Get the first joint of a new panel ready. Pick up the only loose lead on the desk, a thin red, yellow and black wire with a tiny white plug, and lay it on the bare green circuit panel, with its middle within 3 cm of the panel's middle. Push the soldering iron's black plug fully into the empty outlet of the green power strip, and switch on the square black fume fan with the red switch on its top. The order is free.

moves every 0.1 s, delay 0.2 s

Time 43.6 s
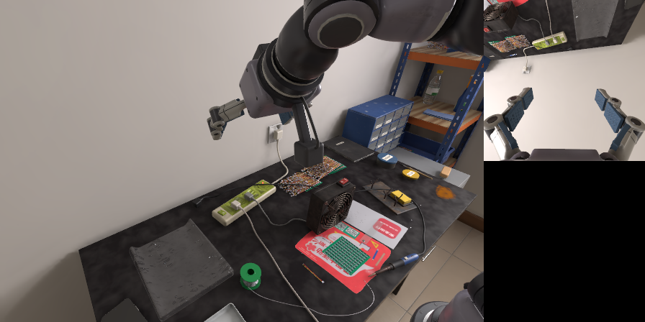C533 R505545344475572565408503462106

hold
R499503503499501500500
R496508507498503501500
R492518516496507501500
R487529526493511502460
R484537533491513503460
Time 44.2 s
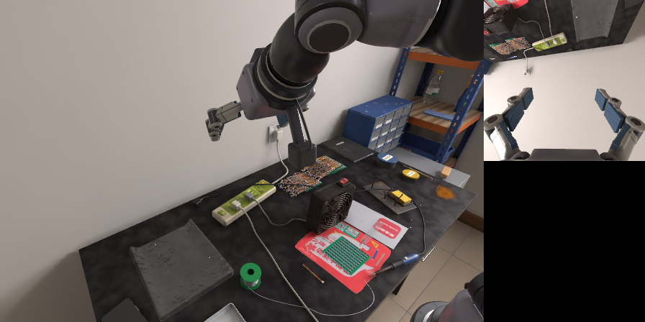C533 R504548346477573565406502465106

R482542537490514504460
R481544538490514504468
R481544538490514504500
R481544538490514505500
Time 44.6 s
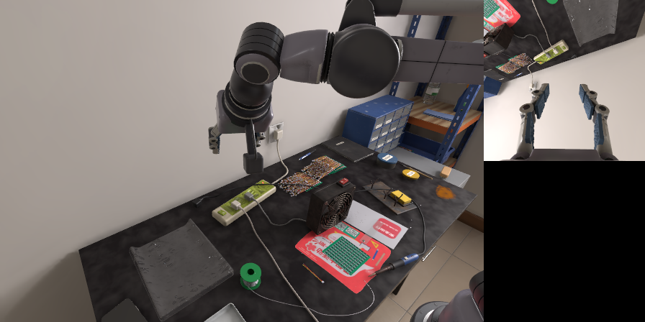C533 R497565361486580558401494484052

R481544539490513506500
R481544539490512506500
R480544538490511506500
R480545537491511506500
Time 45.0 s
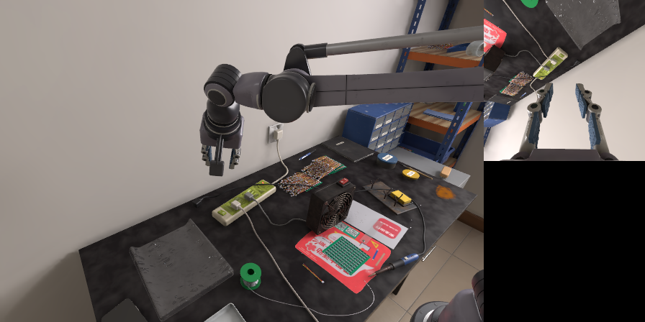C533 R490582376490587549401487504042

R481545537491511506500
R481544538491510506500
R481544538491510507500
R481545537492509507500
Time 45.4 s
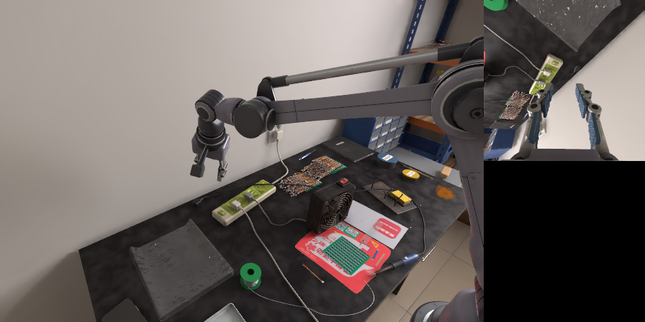C533 R480604394489593536405479525042

R481546537492509507500
R481546536492509508500
R481546536492508508500
R482544533493507507500
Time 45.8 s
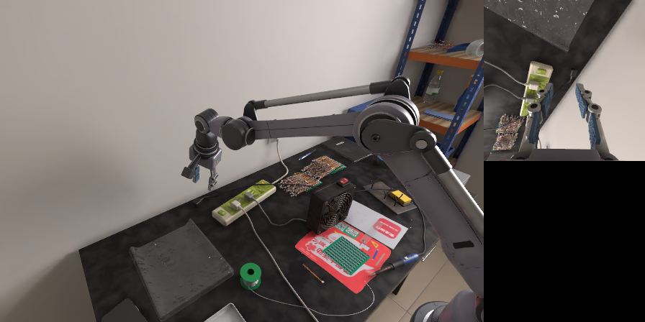C533 R473621409485595527411475539042

R484542529494506506500
R488534522496505504500
R493522514498503502500
R496511506499501501500
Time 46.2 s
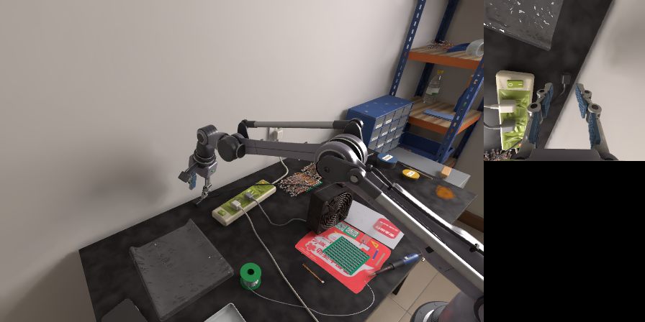C533 R464643424477596518420471553042

R498504502
hold
hold
R500501500500500500494
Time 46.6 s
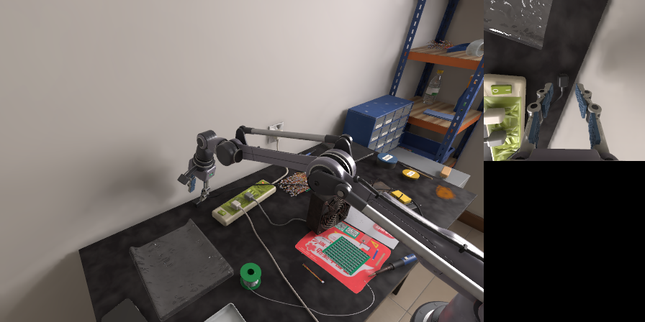C533 R463647427476596517421471555042

R500504501
R500509502500500501500
R500515504
R500520504
R498519504
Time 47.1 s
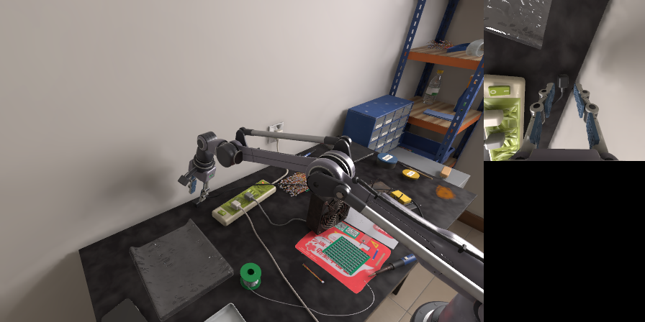C533 R463649427476596517421471555036

R497516503501500500500
R497512502
R498508501
hold
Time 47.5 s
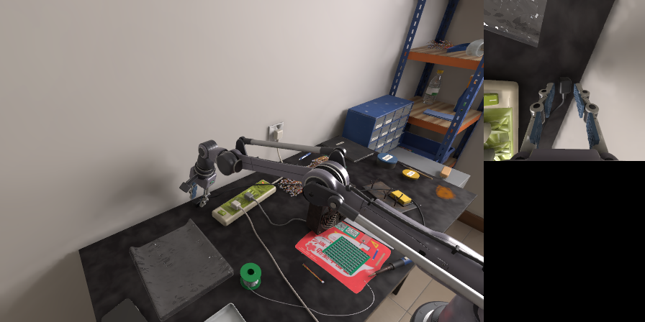C533 R462657429475595517422470554036

R500501500
R500500500500500500464
hold
hold
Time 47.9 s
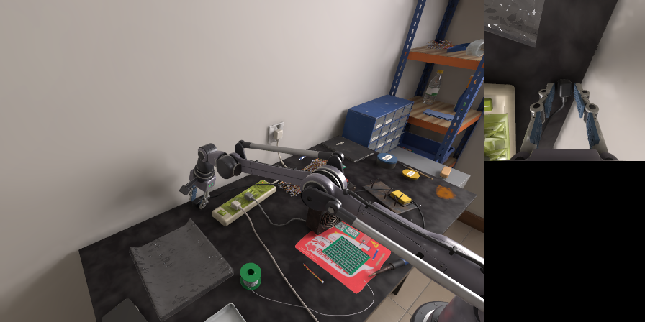C533 R461659429475595517422470554036

hold
hold
hold
R500497500
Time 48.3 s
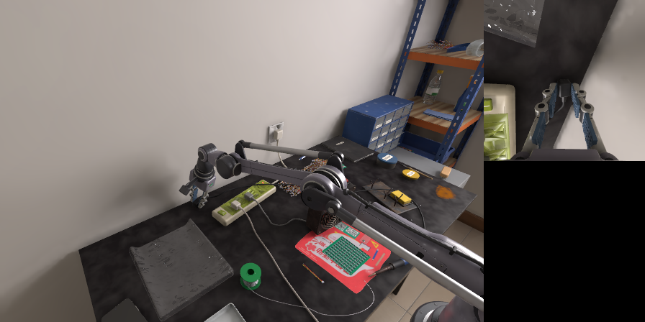C533 R461659429475595517422470554025

R500492499500501500500
R502481498500504500500
R505470496500508500500
R510459494500516500500
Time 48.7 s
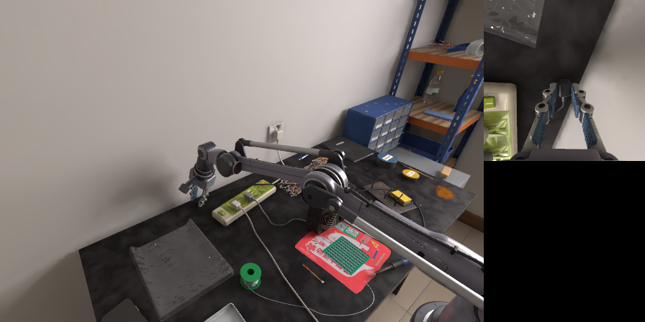C533 R461656429476595518422470555025

R515453492500523500500
R523453491500530500500
R529457490500534500500
R535462488500535499500
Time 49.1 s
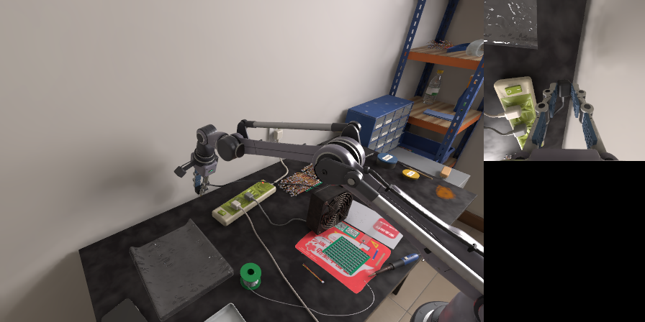C533 R467638426481595524440470574025

R540467488500535499500
R545474490500535500500
R549483494500535499500
R549497502500535499500
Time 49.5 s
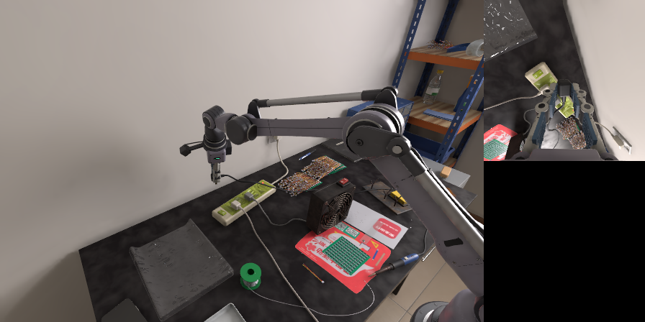C533 R483622421495595530486470594025

R546509510500535499500
R537522518499535500500
R527532525500533500500
R515536529500528499500
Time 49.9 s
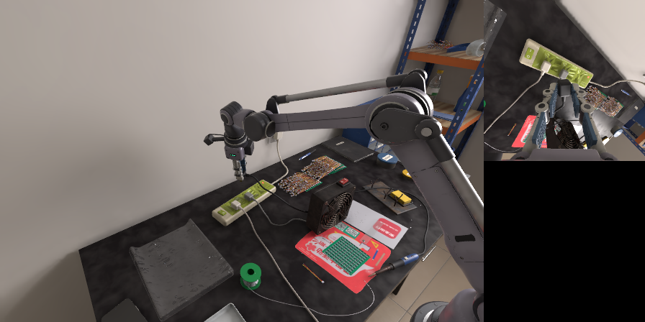C533 R503622423511595528535470589025

R507534528500522499500
R503526521500513500500
R500516513500505500500
R499507506
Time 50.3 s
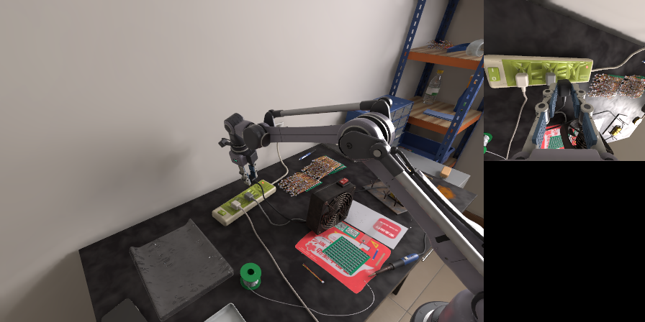C533 R509637435521595521565470569025

hold
hold
hold
R504502502500501501500
R508504504
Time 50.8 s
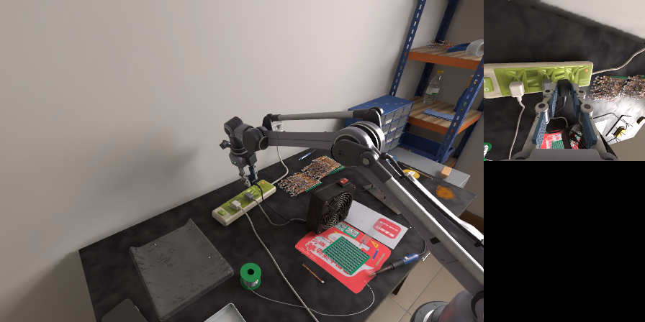C533 R509640437522595521567470568025

R515507506499501501500
R518509507498501501500
R518511508498501501500
R515511507498501500500
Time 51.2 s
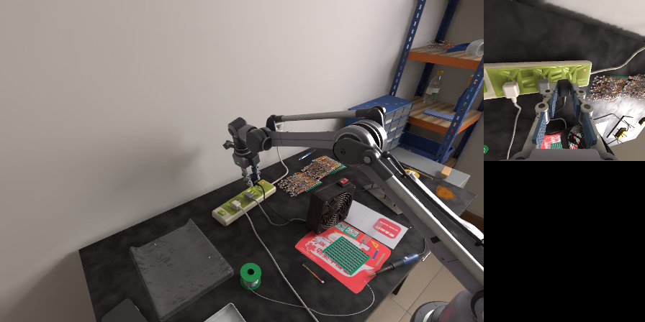C533 R513642438521596520568471567025

R509513504499501500500
R504514501
R500514500
R500513500
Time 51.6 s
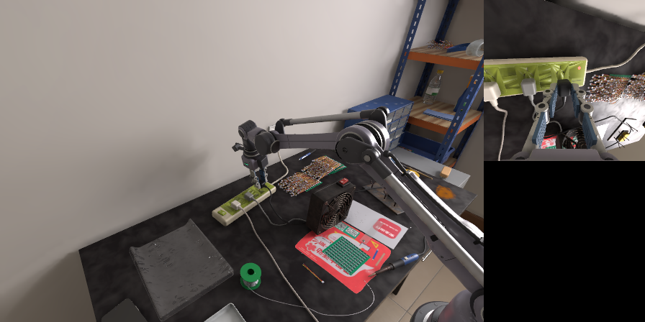C533 R519647441520596518569473567025

R500511500
R500509500
R500510500
R500511500
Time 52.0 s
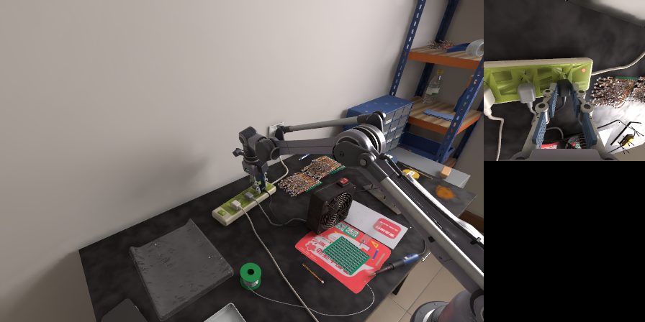C533 R519651441520596518570473567025

R500512500
R500511500
R500508500
R500504500
R500502500
R500500500
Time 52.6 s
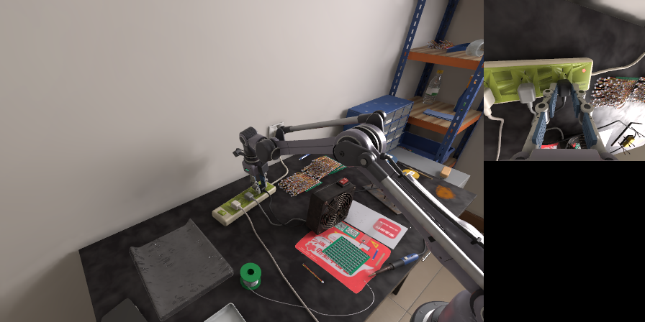C533 R519651441520596518570474567025

hold
hold
R500500500500500498515
hold
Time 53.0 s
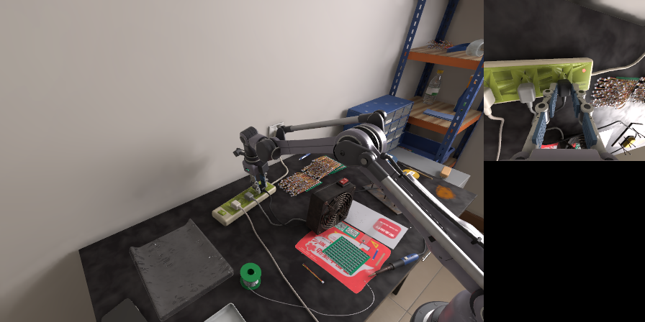C533 R519651441519597517570474567025

hold
hold
hold
hold
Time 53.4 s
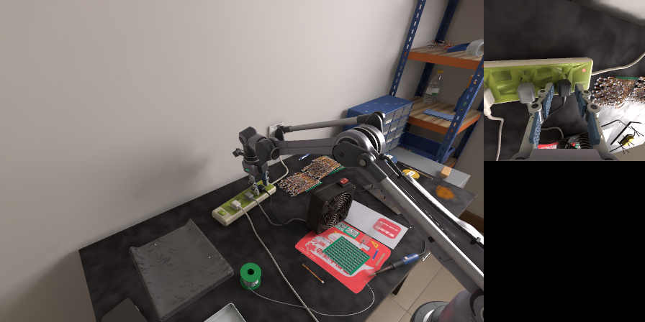C533 R519651441521596517569473567040

R499496500
R500490498
R501480492499501500500
R504473483497502500500
R508472470494502500500
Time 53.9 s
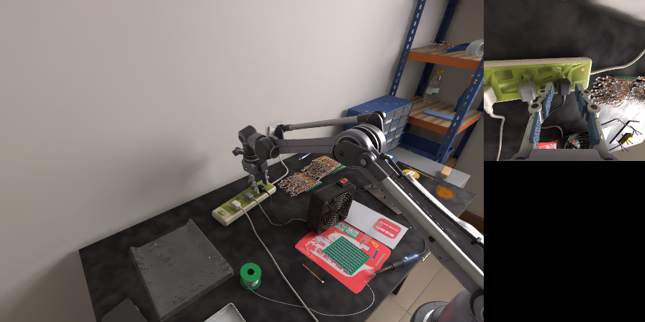C533 R519649441521596517569473567040

R513475459492503500476
R517483450492504500500
R520490446491504500500
R521496444490503499500
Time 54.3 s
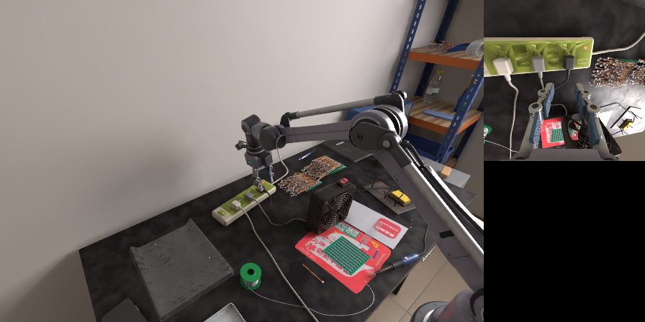C533 R522638429521597509572478566034

R521500443490503499500
R521504443491503499500
R522507444491503499500
R522511445490503498500
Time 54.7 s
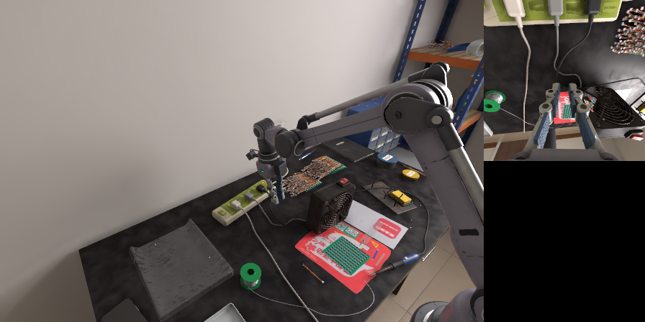C533 R532636404522598496575486565016

R523515446490503498500
R523520448490503498500
R522525451490503498500
R520528458491502499500
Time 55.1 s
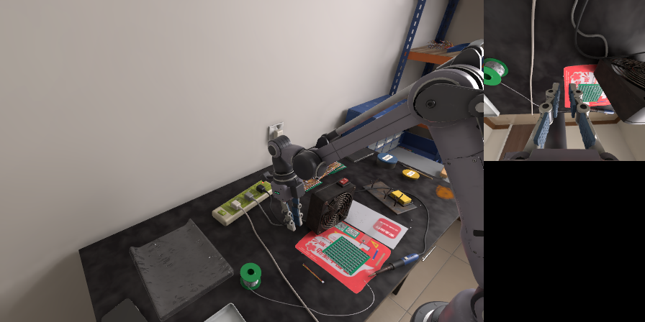C533 R540639383523596484577492563016

R518528466493502499500
R513523477495502499500
R507516488497501499500
R503508495
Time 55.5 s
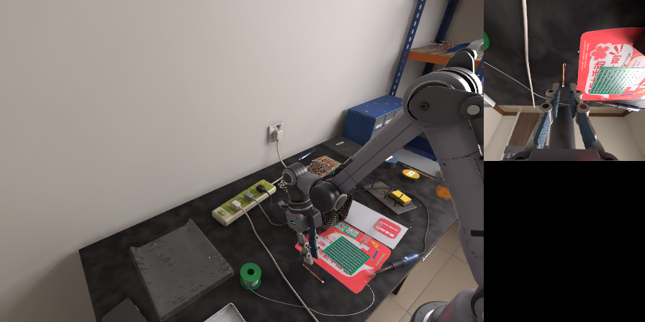C533 R550651361524592470579499561016

hold
hold
hold
hold
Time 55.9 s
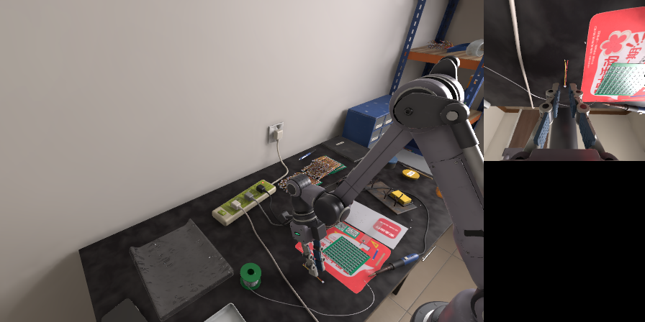C533 R553655358524591468580500560016

hold
R500502500
R500504499
R501505498
R501505497499501500500
R501504497
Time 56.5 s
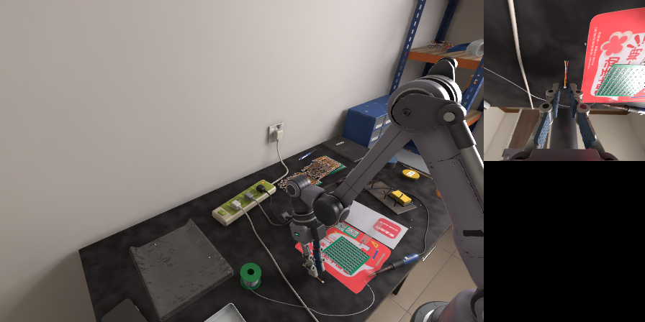C533 R552656358524591468580500560016

R501504497
R501505498500500499500
R501506499
R501506499
